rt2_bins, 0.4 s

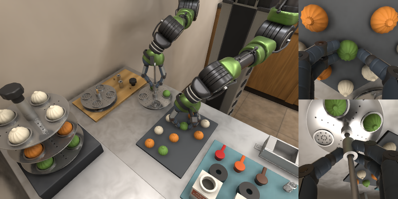R 487 -39 91, 14 21 -97, -67 74 6, 10, tips 0 -14 145, 12 14 146, -12 14 146. L 518 172 33, 0 0 -100, 79 -61 -1, 26, tips 0 22 145, 12 -21 146, -12 -21 147. Base. Camera 876 417 575, -44 -57 -70, -77 64 -3

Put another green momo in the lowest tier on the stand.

0 128 128 117 128 128 128 255 128 128 128 128 128 128 128 128 128 128 128 157 128 128 128 233 128 128 128 128 129 127 128 128 128 128 128 128
